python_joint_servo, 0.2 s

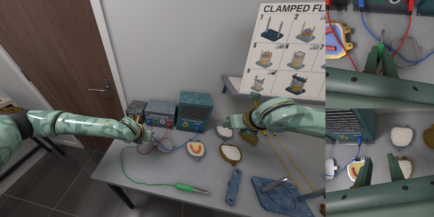R joints 101 64 -99 128 79 -80 -94, 497 -252 202, 58 6 -81, 13 -99 2, 32. L joints 87 41 -104 119 59 -75 -82, 495 121 91, 55 -17 -82, -29 -96 0, 12. Torso joints 349. Base. Camera 148 9 556, 77 8 -63, 10 -100 0
right.servo_j([1.763, 1.117, -1.725, 2.229, 1.386, -1.394, -1.635])
right.gripper.move(0.032)
left.servo_j([1.510, 0.718, -1.812, 2.080, 1.031, -1.316, -1.440])
left.gripper.move(0.012)
torso.move(0.349)
base.move(0.000, 0.000, 0.000)

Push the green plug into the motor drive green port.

right.servo_j([1.764, 1.116, -1.725, 2.230, 1.386, -1.395, -1.634])
left.servo_j([1.495, 0.594, -1.784, 1.915, 1.074, -1.413, -1.281])
left.gripper.move(0.000)
